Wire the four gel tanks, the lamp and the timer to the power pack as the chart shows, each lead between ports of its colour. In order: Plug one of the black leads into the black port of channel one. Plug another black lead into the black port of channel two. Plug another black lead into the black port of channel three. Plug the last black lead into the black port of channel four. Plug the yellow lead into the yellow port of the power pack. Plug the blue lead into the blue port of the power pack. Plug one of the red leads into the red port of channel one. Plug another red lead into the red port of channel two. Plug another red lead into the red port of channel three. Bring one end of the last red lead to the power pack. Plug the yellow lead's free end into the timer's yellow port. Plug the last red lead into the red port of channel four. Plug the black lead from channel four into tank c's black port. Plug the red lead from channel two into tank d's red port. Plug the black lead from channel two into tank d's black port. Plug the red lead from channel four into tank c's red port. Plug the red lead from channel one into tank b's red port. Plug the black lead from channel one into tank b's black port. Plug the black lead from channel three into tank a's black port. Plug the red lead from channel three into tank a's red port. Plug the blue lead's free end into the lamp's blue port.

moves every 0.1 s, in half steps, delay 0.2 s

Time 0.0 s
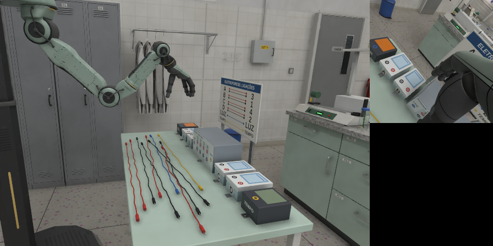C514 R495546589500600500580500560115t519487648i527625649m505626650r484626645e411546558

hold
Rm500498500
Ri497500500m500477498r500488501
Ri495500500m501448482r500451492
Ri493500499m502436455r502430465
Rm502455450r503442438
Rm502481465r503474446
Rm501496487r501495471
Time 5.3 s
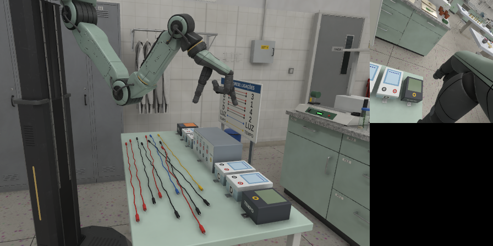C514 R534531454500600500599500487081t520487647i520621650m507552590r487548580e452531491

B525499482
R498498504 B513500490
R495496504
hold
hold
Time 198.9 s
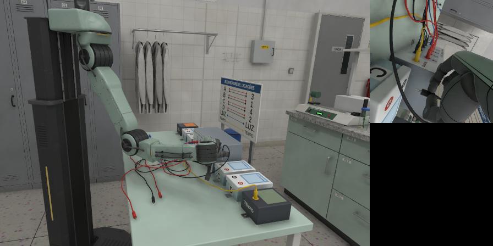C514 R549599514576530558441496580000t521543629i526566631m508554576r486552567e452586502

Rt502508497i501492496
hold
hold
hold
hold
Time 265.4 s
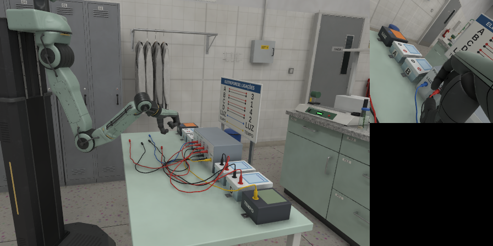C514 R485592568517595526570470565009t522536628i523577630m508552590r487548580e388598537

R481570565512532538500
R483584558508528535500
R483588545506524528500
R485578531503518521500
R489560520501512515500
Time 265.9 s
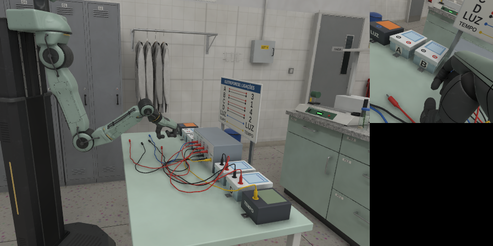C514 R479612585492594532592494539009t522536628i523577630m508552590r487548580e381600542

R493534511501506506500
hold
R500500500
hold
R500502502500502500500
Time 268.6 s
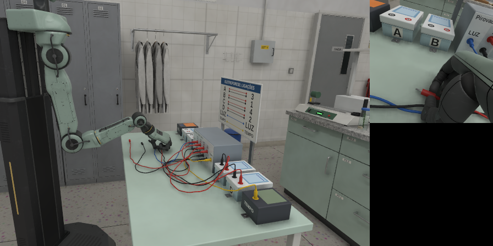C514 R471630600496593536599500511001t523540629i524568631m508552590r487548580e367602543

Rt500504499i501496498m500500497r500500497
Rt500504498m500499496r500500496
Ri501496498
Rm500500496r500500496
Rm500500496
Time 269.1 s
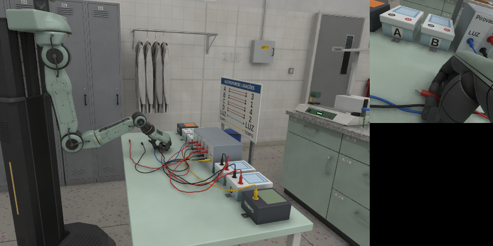C514 R471630600496593536599500511000t523541628i525566631m508552586r487548576e367602543

Rm500500496r500500497
R500494500t500507497i501493496m500500497r500501497
R502478500t501512494i502488493m500501497
R504458501499498498500t502516492i503485491m500501497r500501498
R507436504496496493500m500501497r500501498
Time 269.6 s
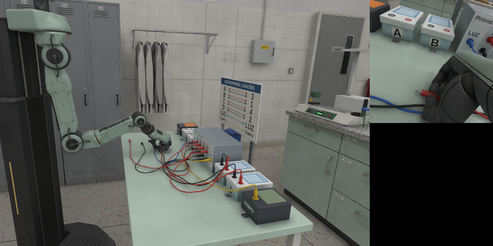C514 R472628600496593536599500511000t522542628i525566630m508552580r487549571e367602543

R515422508491490486500t502516492i503485491m500501497r500501497
R524410512487484478500
R530410513482480471500t502515493i503486492m500501498r500501498
R531418515479478468500t501510495i502490494r500502498
R533434518475476467500t501508496i502491495
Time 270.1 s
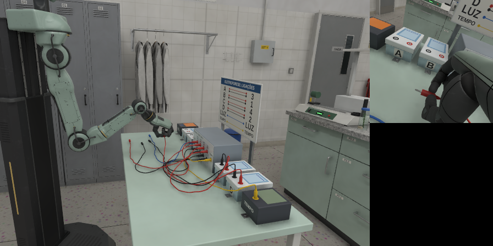C514 R477607601509596526596485523000t523542628i525566631m508554576r487551568e375600547

R533454518473476467500t500507497i501492496
R531470517473476467500t500509496i500491495
R531482515472476469500t501511495i502489494r500499501
R531490515470478468500t502512494i503488493
R531494517470478468500t502514493i503486492
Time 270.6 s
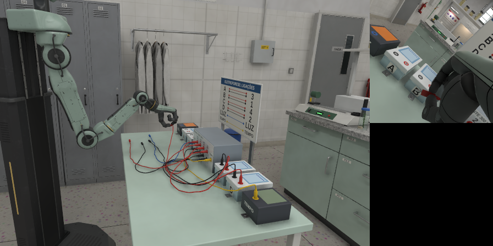C514 R487595605535594506580467550000t522542629i525566631m508554576r487552567e382599551

R528496519470478470500t502515492i501485490
R529500515468478470500t502516491i500485490
R529502515468478468500
R531502515468480468500
R531504515468480470500
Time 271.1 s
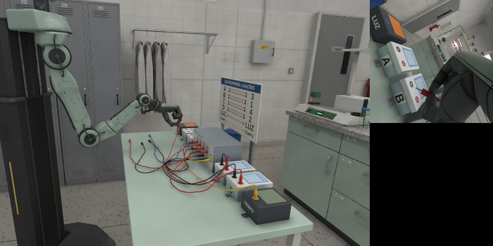C514 R497593609561578489556467576000t523542629i525565631m508554576r487551567e382598553

R534504514468482470500
R539506511466482470500
R543506508466482470500
R549508501468484470500
R557510495469488472500
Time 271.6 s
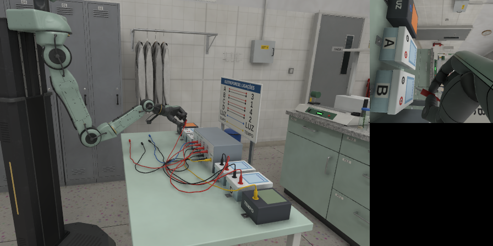C514 R509593612583552480533482593000t523542629i525566631m508554576r487551567e384598554

R553516492472490477500
R539528493483494484500
R522530493492498490500
R507516497497498497500
R500502500t502515492i503486491
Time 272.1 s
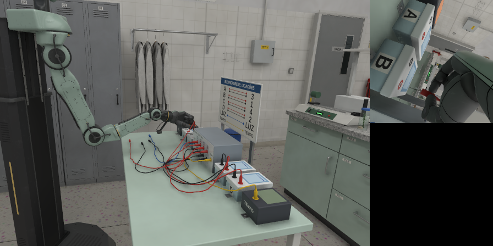C514 R521598611593530478524497597000t523542629i525566631m508554576r487551567e388597555

R500498500t501510495i501490494r500501499
Rt501507497i502493496
hold
hold
hold
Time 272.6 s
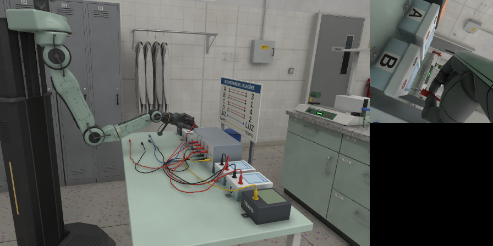C514 R521599611593531479523497597000t523542629i525566631m508554576r486552567e388597555

R500512500499502494500
R500524500498502489500
R498524501t501508496i501492495r500499501
R498518500t501509496i501491495
R500514498
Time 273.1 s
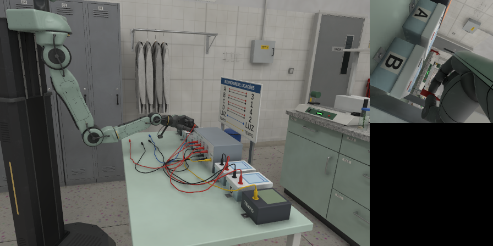C514 R521602611594526478524496597000t523542629i526566631m508554576r487552567e386597554

R500512498
R500508500
R498508501
R498508501
R500508502t501508496i501493495
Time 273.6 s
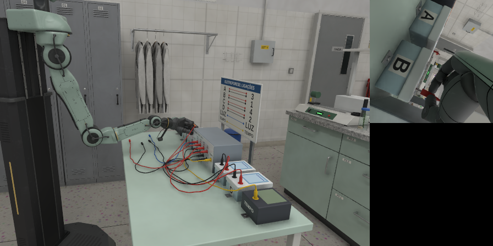C514 R521605611594526478524496597000t523542629i525566631m508554576r487551567e386597554

R500508502t502509495i501491494
Rt502511495i501490494
Rt502512494i502488493
Rt503514493i503487492
Rt503516492i503485490
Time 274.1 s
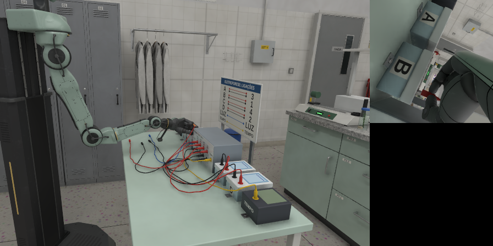C514 R521606611594526478524496597000t522542628i525566631m508554576r487551567e386597554

R500506500
R500512498
R500516498i502484490
R501518496
R499520496
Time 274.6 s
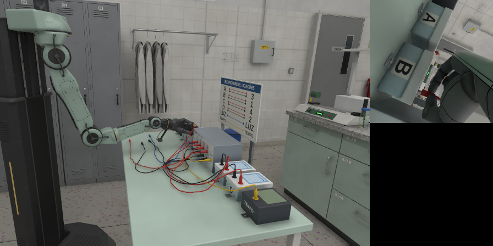C514 R521606611594526478524496597000t522543629i526566631m508554576r487551567e386597554

R499522498
R500524498
R500524498
R500522498
hold
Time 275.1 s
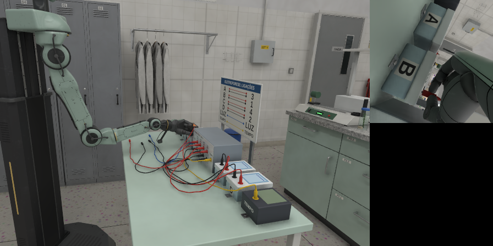C514 R521608611594526478524496597000t520543628i525566632m508554576r487551567e385597554

R500516498
hold
R500514500t506515492i503484489
R500508500
R502504500
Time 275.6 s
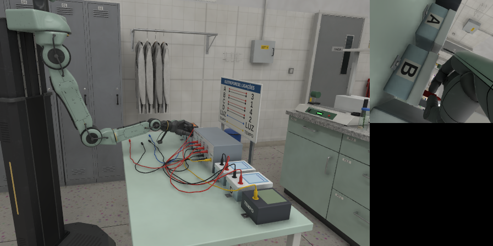C514 R521609611594526478524496597000t520543628i525566632m508554576r487551567e385597554

hold
hold
R500502500t505513494i503487492
R500500500t502505498i501495497
Rt500499500i500501500
R498500501
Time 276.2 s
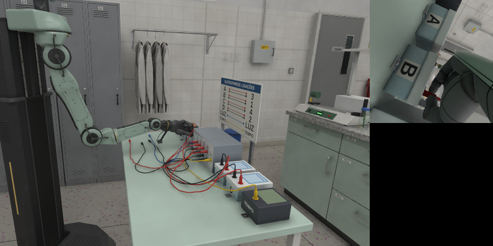C514 R521608611594526478524497597000t521542629i525566632m508554576r487551567e385598554

R483494504t500499500i500501500
R461482507t500499500i500501500
R444460512507500504500t500497500i499504500m500499503r500499502
R433444513516504510500t501494500i499508499m500498508r500499506
R433446505528506521500t501494500i499508499m500498509r500497508
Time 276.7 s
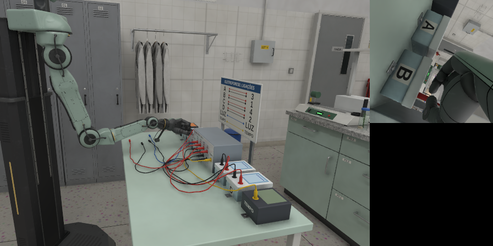C514 R513604613594528479524495597002t521540629i524568632m508554576r487551568e380599552

R435458497538508529500t501497500m500499508r500498508
R432474492541510534500t501500500m500500506r500499506
R427486489539510536500
R426492491538510540500r500500502
R433492495538510542500m500500501
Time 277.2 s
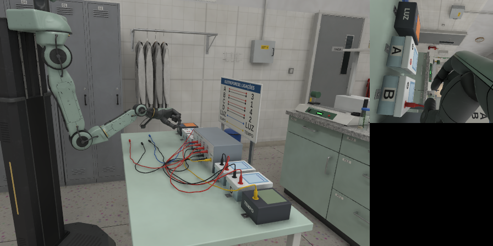C514 R493596612580558486536471589009t522536629i523576631m508552588r487548579e372601548

R447488500536512541500
R459486507536514541500
R465486510535514543500
R465490510533512545500
R463502510528512546500
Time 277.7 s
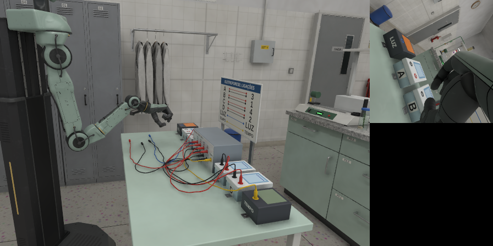C514 R477594613551586504559461571009t522536628i523576631m508552589r487548580e371601548

R461516507526514547500
R461538507524514549500
R457562507521514550500
R458580505517512549500
R461586501512512544500
